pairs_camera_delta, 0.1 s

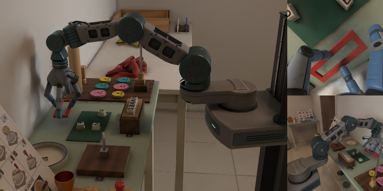R -318 34 1561, 1 91 41, -100 1 0, 38, tips 0 -27 156, 104 0 152, 0 30 156, -109 0 150. Camera 1577, -1 -91 -41

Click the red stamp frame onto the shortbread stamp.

position x=+0 y=+0 z=+0 rotation rx=+0.0 ry=-0.1 rz=+0.1 grip=-15 thumb thumb_x=+0 thumb_y=+14 thumb_z=-7 index index_x=-2 index_y=+0 index_z=+1 middle middle_x=+0 middle_y=-23 middle_z=-11 ring ring_x=+5 ring_y=+0 ring_z=+3
